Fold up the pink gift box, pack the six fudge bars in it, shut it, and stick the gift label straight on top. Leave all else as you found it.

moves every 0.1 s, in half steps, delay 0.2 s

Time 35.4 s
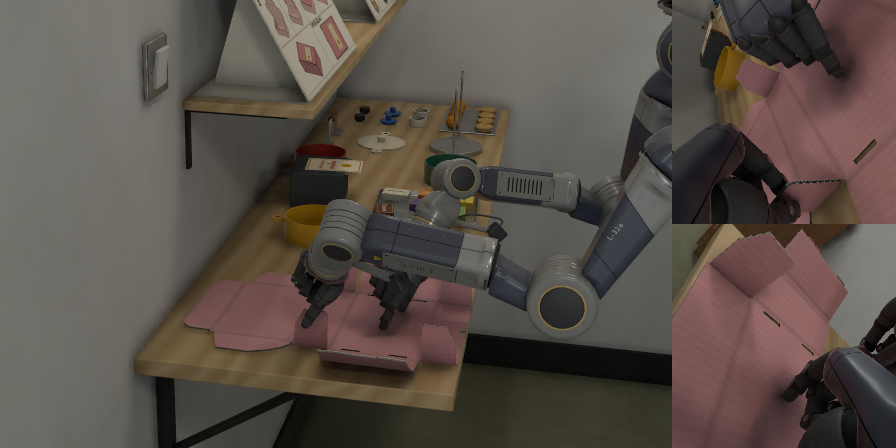C521 R529696655475596512454499411038t511511624i514584625m506544571r490541563l478539557e623663691 L495688630458590509478500402000t515457623i516446625m506456570r490460562l479461556e578653582

Rm500500501 Lm500500497r500500497l500500498
L502498501
L514494505m500500497r500499498l500499498
L524490504
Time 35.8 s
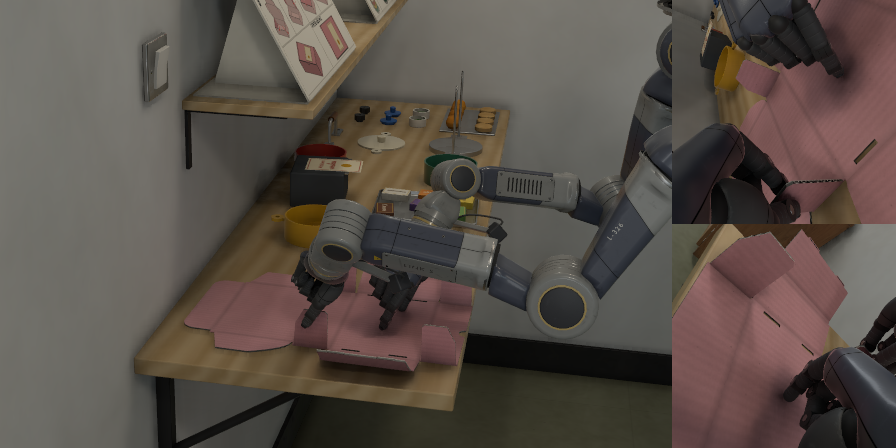C521 R529696655475596512454499411038t511510623i514584625m506544572r490541564l478539558e623663691 L495688631458590509478500402000t515457623i516446625m506456566r490460559l479460553e578653582

L533488500m500499498r499499499l500499499
L540492494
L546496493m500499499r500499499l500499499
L548504492
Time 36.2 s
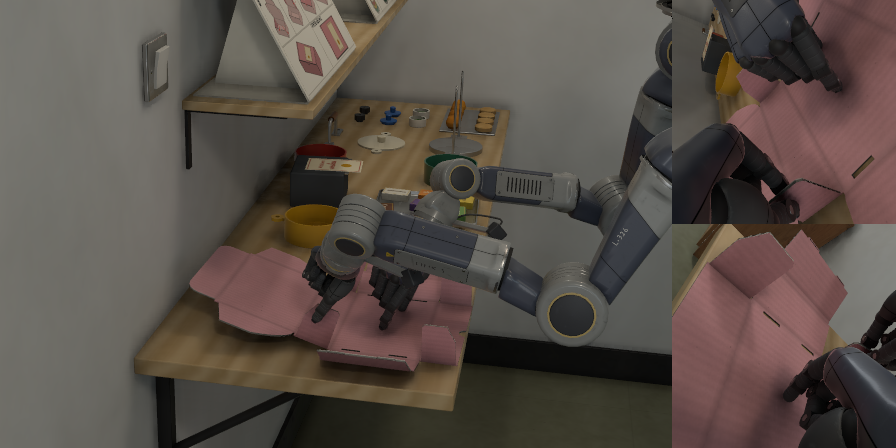C521 R529696655475596512454499411039t512510623i514584625m506544573r490541564l478539558e623663691 L500685631458590509479500402000t514456623i516445625m506455564r490459557l479459552e582656581

L548514492
L544520493t508462476i510541471r499499499
L538526495
L532530496
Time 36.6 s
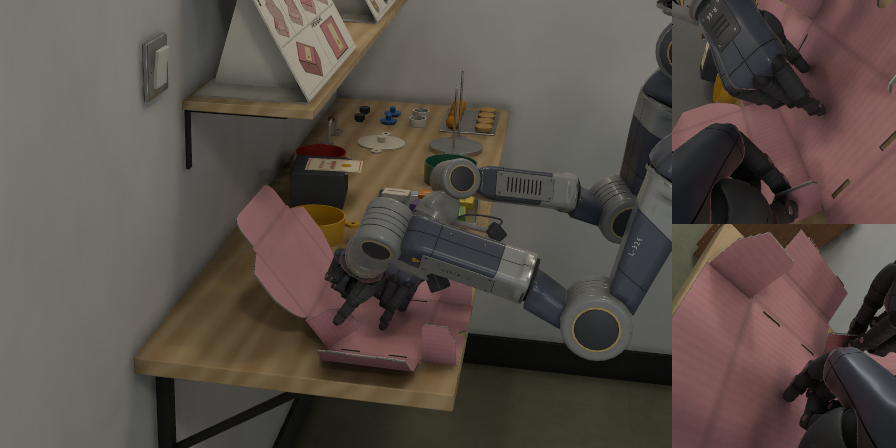C521 R529696655475596512454499411039t512510623i514584625m506544573r490541564l478539558e623663691 L508686629457590509479500402000t513456623i516445625m506454563r490458557l478459551e590660580

L526530498
L518534500
L512540499
R502520508 L508540500
